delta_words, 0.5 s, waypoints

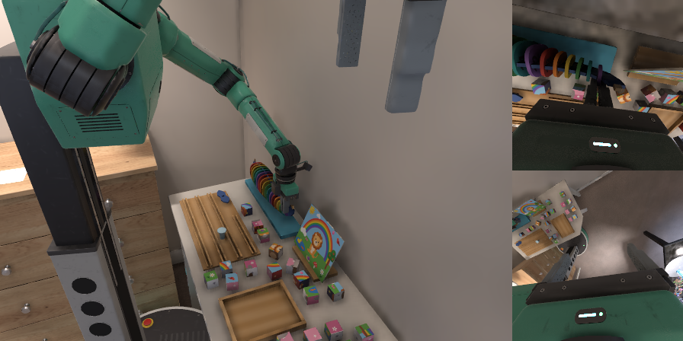R 95 89 307, 0 100 0, 11 0 -99, 110. L 87 780 1032, 0 100 0, 36 0 -93, 5. Base. Camera 889, -1 52 86, 100 2 0

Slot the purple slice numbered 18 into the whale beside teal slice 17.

R right 0 tipaway 0 L down 5 tipaway 0 close 5 B500500500
